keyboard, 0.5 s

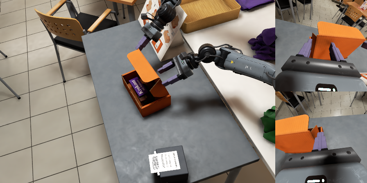R -91 860 937, -69 58 -43, -49 6 87, 0. L 15 856 735, -88 46 -14, -21 -11 97, 60. Base. Camera 1052, -9 79 61, 99 11 0

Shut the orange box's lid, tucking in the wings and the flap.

R> d5 f1 s16 L> a12 f3 w13
